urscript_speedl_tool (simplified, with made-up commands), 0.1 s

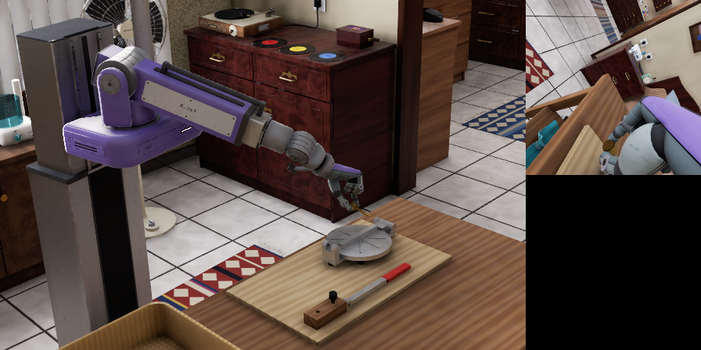R 203 980 1945, 31 90 -31, 76 -3 65, 0, tips 15 35 122, 16 63 122, 7 33 70, -8 29 65, -17 31 57. Base. Camera 1054, -2 41 91, 100 4 0

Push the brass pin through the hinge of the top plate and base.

speedl(in_tool([0.048, 0.035, 0.057, -0.02, -0.15, -0.17]), a=5)
rq_move(255)
set_thumb([0.000, 0.000, 0.000])
set_index([0.000, 0.000, 0.000])
set_middle([0.000, 0.000, 0.000])
set_ring([0.000, 0.000, 0.000])
set_little([0.000, 0.000, 0.000])
set_base([0.000, 0.000, 0.00])
